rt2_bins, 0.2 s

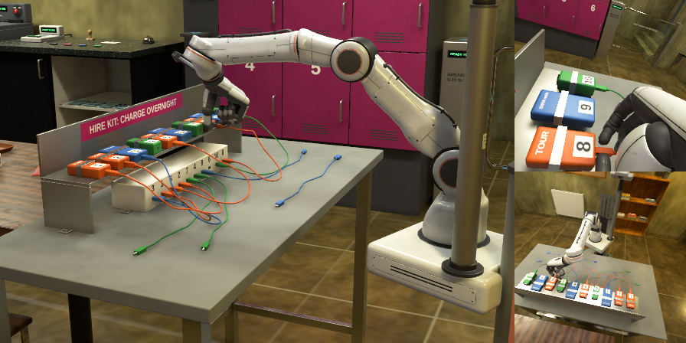R 778 149 943, 28 3 -96, 6 -100 -1, 3, tips 18 51 152, 25 87 157, 9 63 95, -15 59 84, -31 57 76. Base. Camera -798 1453 1401, 70 -65 -28, -68 -73 0

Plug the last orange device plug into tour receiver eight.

0 127 127 130 128 128 128 231 131 126 128 128 128 128 128 128 130 128 128 132 128 128 129 128 128 128
